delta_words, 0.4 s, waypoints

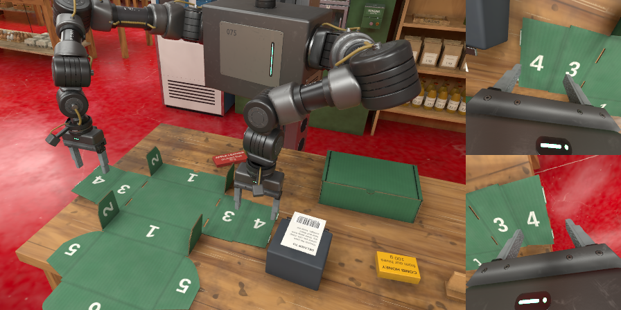R -410 615 849, 4 100 -2, -94 5 35, 85. L 63 621 674, -4 100 1, -94 -4 35, 85. Base. Camera 665, 0 56 83, 100 -1 0

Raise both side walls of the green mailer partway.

R right 19 down 27 near 12 tipaway 0 L right 13 down 31 near 6 ccw 1 B500500500
